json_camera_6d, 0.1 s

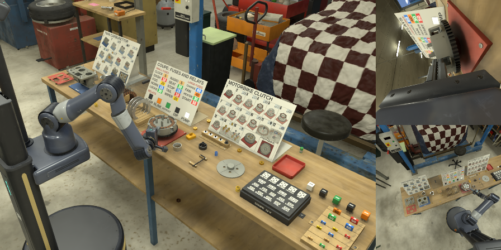R -156 22 1831, 24 -47 85, -3 87 49, 2. Base. Camera 1099, 0 -84 -55
{"arm": {"position": [-0.156, 0.022, 1.831], "rotation": [0.971, 0.139, -0.196, -0.026, 0.873, 0.488], "gripper": 0.002}, "base": [0.000, 0.000, 0.000]}

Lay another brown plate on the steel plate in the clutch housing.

{"arm": {"position": [-0.156, 0.027, 1.834], "rotation": [0.971, 0.139, -0.195, -0.026, 0.872, 0.489], "gripper": 0.000}, "base": [0.000, 0.000, 0.000]}
